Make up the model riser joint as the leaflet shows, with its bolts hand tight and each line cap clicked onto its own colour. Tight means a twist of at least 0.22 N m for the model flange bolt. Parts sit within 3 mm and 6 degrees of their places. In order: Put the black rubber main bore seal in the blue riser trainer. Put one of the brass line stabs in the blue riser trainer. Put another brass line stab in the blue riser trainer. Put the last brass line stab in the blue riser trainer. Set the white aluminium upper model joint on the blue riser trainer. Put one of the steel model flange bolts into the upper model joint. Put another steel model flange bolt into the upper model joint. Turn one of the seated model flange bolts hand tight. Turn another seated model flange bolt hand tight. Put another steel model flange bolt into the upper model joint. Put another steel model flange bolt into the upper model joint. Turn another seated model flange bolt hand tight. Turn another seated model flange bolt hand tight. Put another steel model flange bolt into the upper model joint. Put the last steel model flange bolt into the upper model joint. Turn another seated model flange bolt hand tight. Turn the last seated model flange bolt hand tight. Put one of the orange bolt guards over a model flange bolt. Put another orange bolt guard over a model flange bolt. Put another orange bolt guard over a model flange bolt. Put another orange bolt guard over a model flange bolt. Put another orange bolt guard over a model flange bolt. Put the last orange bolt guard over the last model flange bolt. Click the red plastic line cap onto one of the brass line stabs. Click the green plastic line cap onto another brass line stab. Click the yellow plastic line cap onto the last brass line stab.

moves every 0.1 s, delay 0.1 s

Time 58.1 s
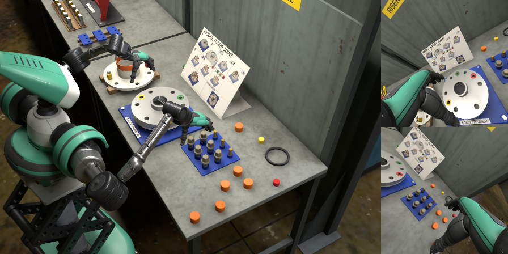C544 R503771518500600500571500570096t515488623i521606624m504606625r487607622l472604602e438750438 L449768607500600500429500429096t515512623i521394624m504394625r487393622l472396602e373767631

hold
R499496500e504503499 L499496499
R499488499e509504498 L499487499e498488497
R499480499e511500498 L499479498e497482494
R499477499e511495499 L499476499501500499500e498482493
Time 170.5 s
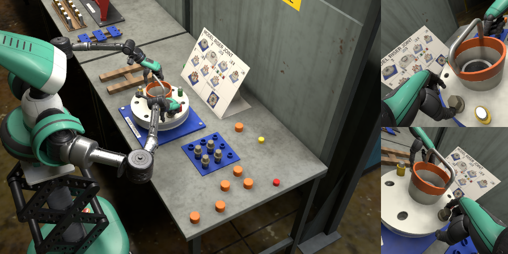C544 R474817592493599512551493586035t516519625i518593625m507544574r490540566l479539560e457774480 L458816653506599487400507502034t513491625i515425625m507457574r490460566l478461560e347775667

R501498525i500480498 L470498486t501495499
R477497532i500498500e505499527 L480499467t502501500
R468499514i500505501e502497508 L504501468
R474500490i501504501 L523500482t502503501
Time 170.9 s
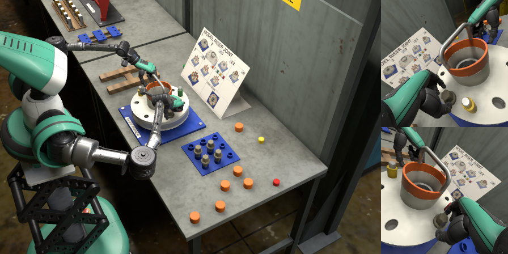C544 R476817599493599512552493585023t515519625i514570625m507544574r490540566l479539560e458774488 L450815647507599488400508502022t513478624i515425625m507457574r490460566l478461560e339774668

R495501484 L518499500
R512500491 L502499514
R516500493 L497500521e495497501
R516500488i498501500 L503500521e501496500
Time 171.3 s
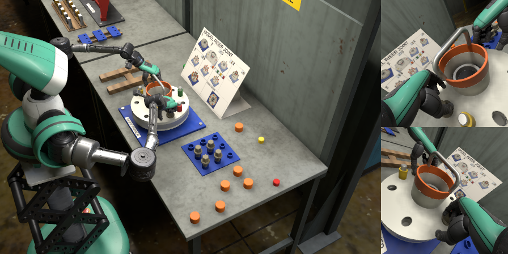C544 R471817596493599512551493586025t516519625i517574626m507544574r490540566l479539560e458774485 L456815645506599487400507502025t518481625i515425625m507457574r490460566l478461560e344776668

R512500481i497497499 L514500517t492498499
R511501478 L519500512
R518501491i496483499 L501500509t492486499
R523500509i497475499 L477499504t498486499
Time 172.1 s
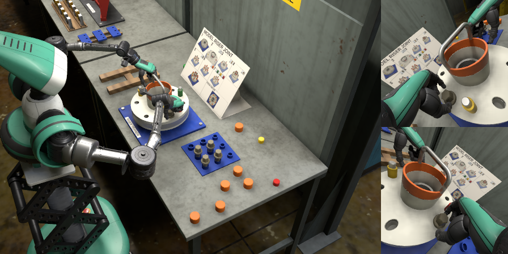C544 R476817599493599512552493585023t515519625i514570625m507544574r490540566l479539560e458774488 L450815647507599488400508502023t513479624i515425625m507457574r490460566l478461560e339774668

R495501484 L518499500
R513500491 L502499514e498497501
R517499493 L497499521
R515500488 L503500521
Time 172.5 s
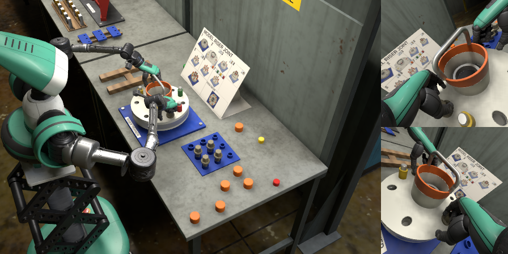C544 R471817596493599512551493586025t516519625i517575626m507544574r490540566l479539560e458774485 L456816645506599487400507502025t518481624i515425625m507457574r490460566l478461560e344775668

R511501481i497496499 L514500517t492499500
R510501479i496491499 L519500512
R518500492i496482499 L501499509t491486499
R523500508i498475499 L478499506t497485499
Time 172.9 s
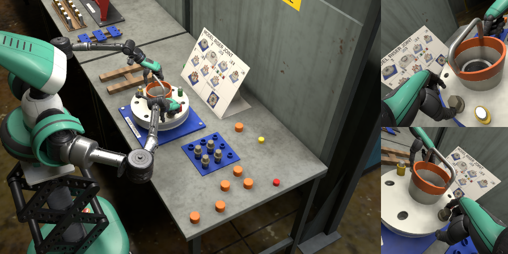C544 R474817592493599512551493586035t516519625i516593625m507544574r490540566l479539560e457774480 L458816653506599487400507502035t514492625i515425625m507457574r490460566l478461560e347775667

R505499520i501481498 L472499493t500493500
R487498524i501498500 L482499480t503500500
R486499516i500505501 L493500483t504503501
R495501506i501505501 L499501493
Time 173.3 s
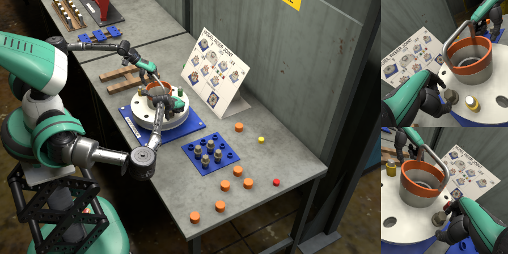C544 R478817597493599512552493585023t516519625i514570625m507544574r490540566l479539560e458774487 L451816650507599488400508502022t513478624i515425625m507457574r490460566l478461560e339775668

Lt501502500
hold
R499499501 L499499499
R495499505 L497499493
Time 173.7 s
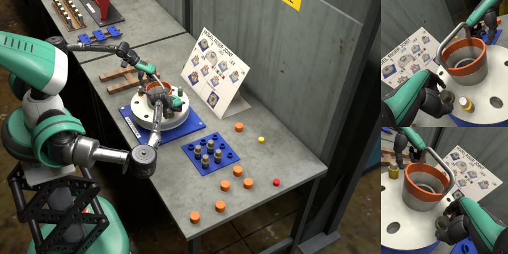C544 R477817599493599512552493585025t516519625i515575626m507544574r490540566l479539560e458775488 L451816648507599487400507502025t515481624i515425625m507457574r490460566l478461560e339775668

R490499507 L498499487
R482499497e499498494 L511500485
R479500484e498496483 L524500489
R494500484 L517499502
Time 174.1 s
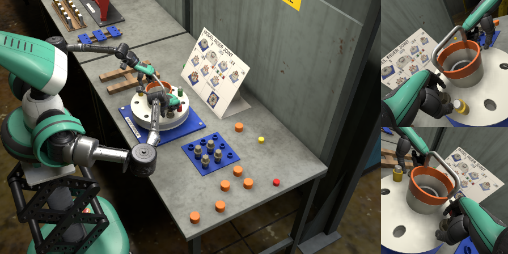C544 R472817600493599512552493585025t516519625i515575626m507544574r490540566l479539560e458774489 L451816644507599487400507502025t515481624i515425625m507457574r490460566l478461560e341775668

R512501491 L501500515
R517499493 L498499521e494495501
R515500488 L503500520
R511501481i498496499 L514500517t492498500
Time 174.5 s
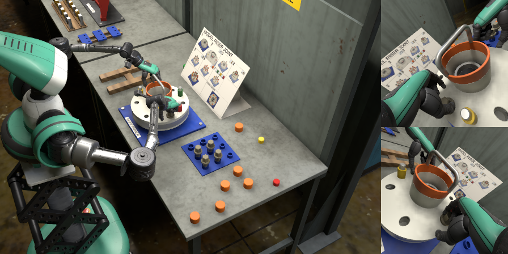C544 R472817595493599512551493586027t516519625i517578626m507544574r490540566l479539560e458774484 L455816647507599487400507502027t522483624i515425625m507457574r490460566l478461560e344775668

R510501479i497490499 L518500512
R517501492i497481499 L501499510t491485499
R522500509i498474499 L478499505t497484499
R501499526i500480498 L470499485t500492499
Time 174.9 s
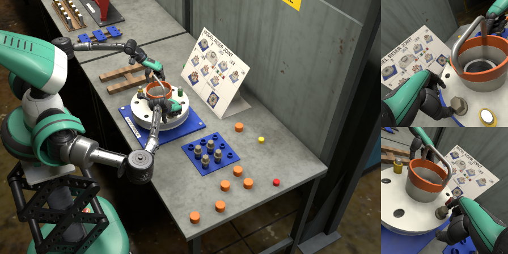C544 R477818591493599512551493586031t516519625i514585626m507544574r490540566l479539560e457773480 L458816653506599487400507502028t512484625i515425625m507457574r490460566l478461560e346775667

R477497531i500498500 L480499466t502500500
R468499513i500505501 L504500468t503503501
R474500490i501505501 L523500482t503504501
R495500484 L518500500
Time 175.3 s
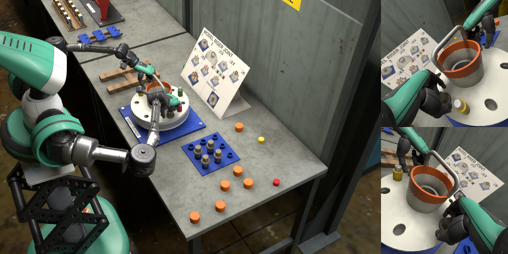C544 R472817600493599512552494585023t516519625i515571625m507544574r490540566l479539560e458774488 L451816644507599488400508502023t514479624i515425625m507457574r490460566l478461560e341775668

R513500491 L502500514
R517500493e500496495 L497500522
R515501488 L503500521e500496501
R511501481i498496499 L514500517t492498499e511497499
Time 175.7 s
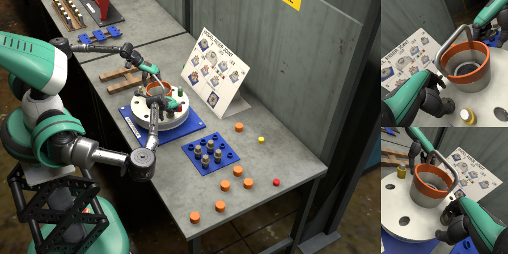C544 R472817595493599512551493586027t516519625i517578626m507544574r490540566l479539560e458774484 L455816647507599487400507502027t522483625i515425625m507457574r490460566l478461560e344776667

R509501479i497490499 L519499512
R517501492i497482499 L501499509t491486499
R521500509i498474499 L477498504t498485499
R500499526i500481498 L469498486t500494499
